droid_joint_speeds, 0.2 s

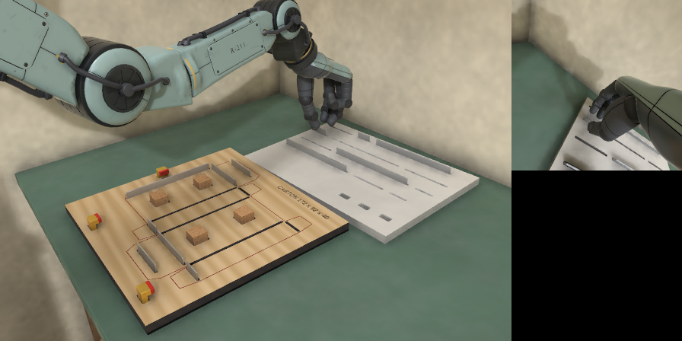R joints -3 42 56 -8 -60 12, 857 29 48, 4 -1 -100, 99 -14 4, 16, tips 19 39 149, 31 74 150, 8 74 150, -13 49 80. Torso joints 623. Base. Camera 110 -535 447, 61 63 -48, 70 -72 -5

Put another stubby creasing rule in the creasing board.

[0.00, 0.00, -0.17, -0.01, 0.17, 0.03, 0.93, 0.000, 0.016, 0.000, 0.000, -0.012, 0.000, 0.000, -0.017, 0.000, 0.000, 0.000, 0.000, 0.001, 0.000, 0.000, 0.00]
